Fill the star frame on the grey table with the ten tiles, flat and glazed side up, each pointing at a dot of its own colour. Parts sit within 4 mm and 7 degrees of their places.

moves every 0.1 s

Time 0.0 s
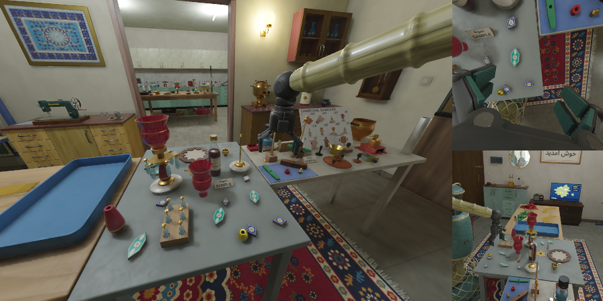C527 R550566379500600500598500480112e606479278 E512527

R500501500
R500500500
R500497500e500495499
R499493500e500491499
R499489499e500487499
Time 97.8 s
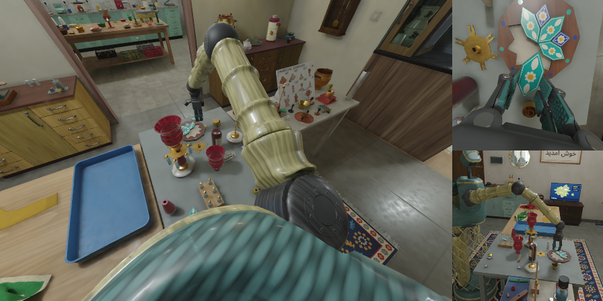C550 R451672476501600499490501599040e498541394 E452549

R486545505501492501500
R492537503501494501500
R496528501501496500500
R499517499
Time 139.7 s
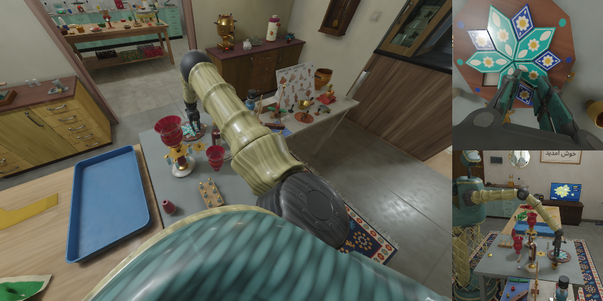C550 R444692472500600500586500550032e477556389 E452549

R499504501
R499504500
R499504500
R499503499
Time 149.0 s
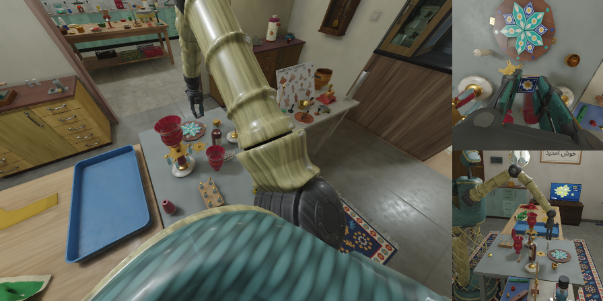C550 R455648454501600500588499548032e486507372 E452549

R464539501
R467542501501499501500
R469544502
R471546503
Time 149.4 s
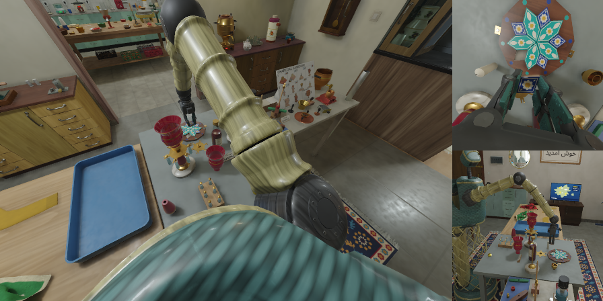C550 R440666455501600500587500549032e475523376 E452549

R474546504
R478543505
R483539506500499501500
R488532507
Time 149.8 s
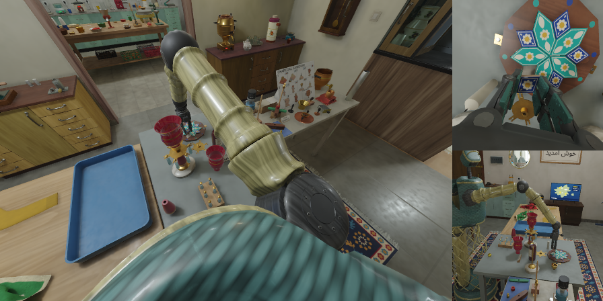C550 R431684457500600499587500550032e468541380 E452549

R494524507
R497515504
R499509500501500500500
R500504499
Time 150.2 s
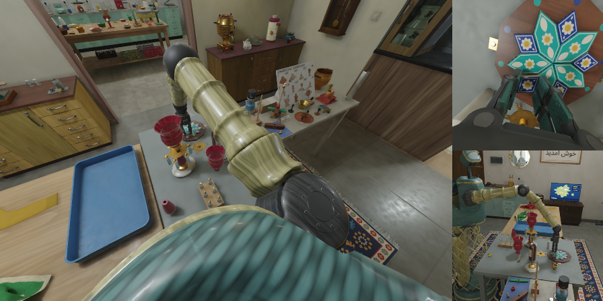C550 R429690459500600500587500550032e467549381 E452549

hold
hold
hold
hold
R500502498
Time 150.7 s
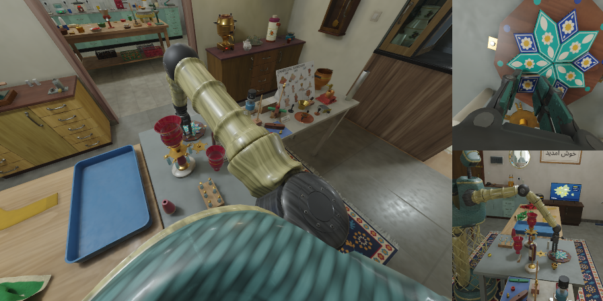C550 R430690459500600500587500550032e467549381 E452549

R500504497
R500505498
R500505500
R500505501
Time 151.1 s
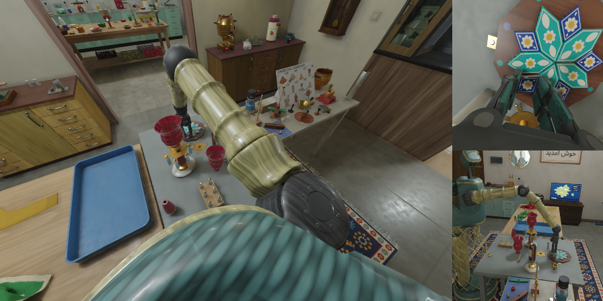C550 R430691458500600500587500550032e466550382 E452549

R500505501
R500504500
R500504499
hold
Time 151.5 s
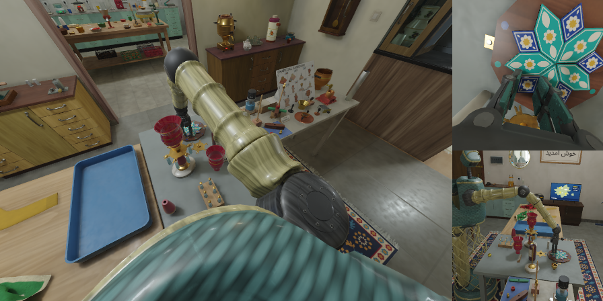C550 R430693458500600500587500550032e466552382 E452549

hold
hold
R499500500500500500514
hold
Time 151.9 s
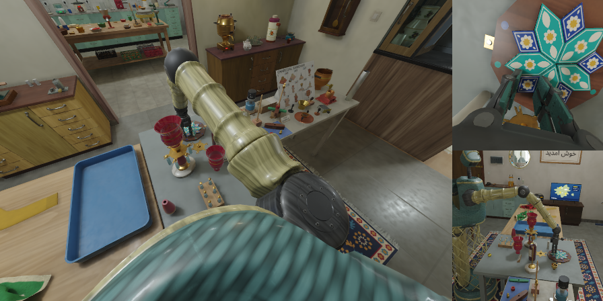C550 R430693459500600500587500550040e466552382 E452549

hold
R500501499
hold
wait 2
R500495500500500500540
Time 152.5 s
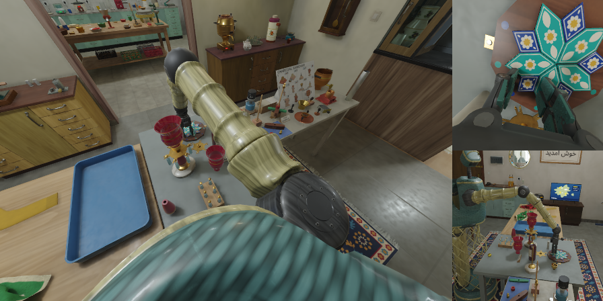C550 R430693458500600500587500550046e466552382 E452549

R500489500500500500540
R500483502500500500540
R500479505500500500540
R499474511500500500523e501485497
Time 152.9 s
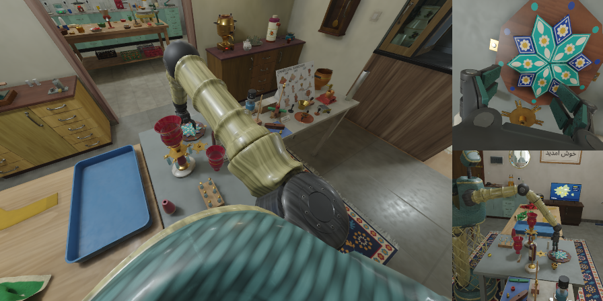C550 R430685460500600500587500550109e467547382 E452549

R499469517
R499466524
R500464530
R500466528
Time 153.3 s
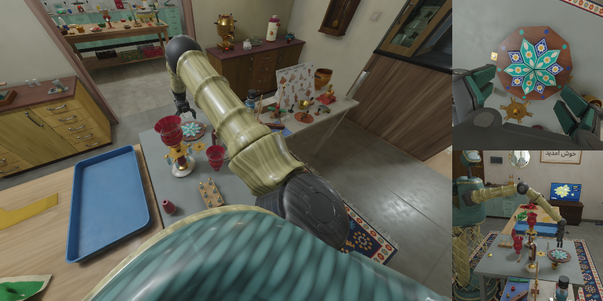C550 R429670472500600500587500550112e470544382 E452549

R500470523
R500476516
R500482509
R500490504
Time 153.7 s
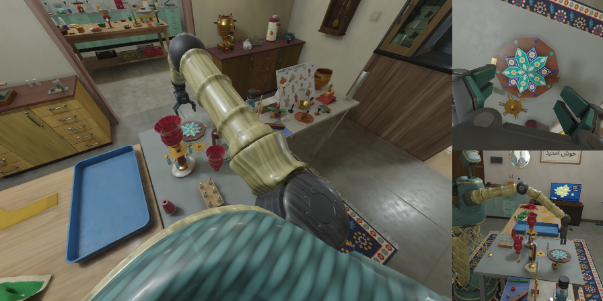C550 R430660478500600500587500550112e472543383 E452549

hold
hold
R499501499
hold
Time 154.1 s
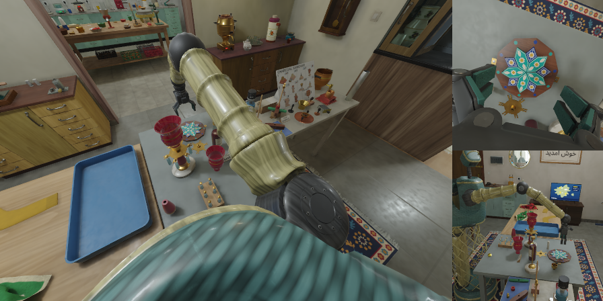C550 R429660478500600500587500550112e472543383 E452549

hold
hold
R500500499
hold
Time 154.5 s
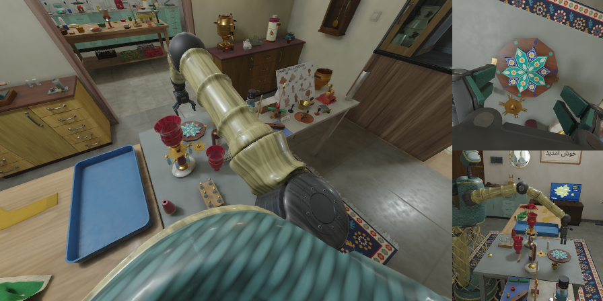C550 R430660478500600500587500550112e472543383 E452549

hold
hold
hold
hold
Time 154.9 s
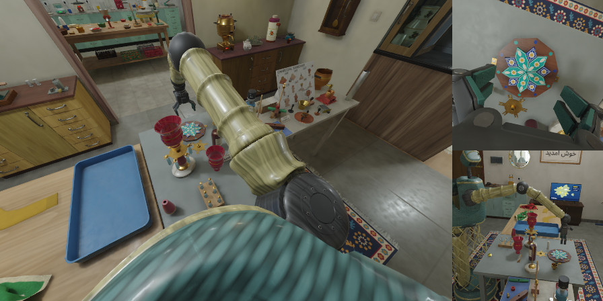C550 R429660478500600500587500550112e472543383 E452549

done
